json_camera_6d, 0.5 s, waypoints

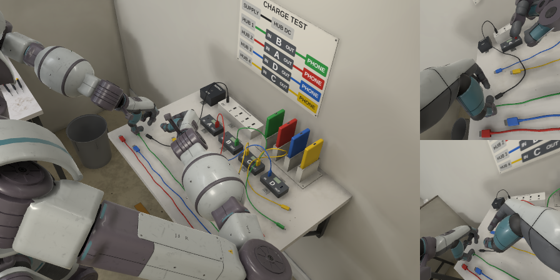R -140 -60 1331, -66 0 75, 64 -51 57, 10, tips 21 36 153, 23 79 155, 9 55 92. L -246 -49 1466, 0 68 73, -64 56 -53, 11, tips 24 -34 133, 26 -78 135, 9 -54 92. Base. Camera 1882, 0 -69 -73
{"right": {"position": [-0.140, -0.060, 1.331], "rotation": [-0.382, -0.859, -0.342, 0.643, -0.513, 0.569], "gripper": 0.010, "thumb": [0.021, 0.036, 0.153], "index": [0.023, 0.079, 0.155], "middle": [0.009, 0.055, 0.092]}, "left": {"position": [-0.246, -0.049, 1.466], "rotation": [0.771, 0.466, -0.433, -0.636, 0.561, -0.530], "gripper": 0.011, "thumb": [0.024, -0.034, 0.133], "index": [0.026, -0.078, 0.135], "middle": [0.009, -0.054, 0.092]}, "base": [0.000, 0.000, 0.000]}

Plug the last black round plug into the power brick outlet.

{"right": {"position": [-0.140, -0.060, 1.331], "rotation": [-0.383, -0.858, -0.342, 0.644, -0.513, 0.567], "gripper": 0.011, "thumb": [0.021, 0.036, 0.154], "index": [0.023, 0.079, 0.155], "middle": [0.008, 0.055, 0.092]}, "left": {"position": [-0.246, -0.049, 1.467], "rotation": [0.772, 0.466, -0.433, -0.636, 0.561, -0.530], "gripper": 0.006, "thumb": [0.025, -0.039, 0.132], "index": [0.027, -0.075, 0.134], "middle": [0.008, -0.054, 0.092]}, "base": [0.000, 0.000, 0.000]}
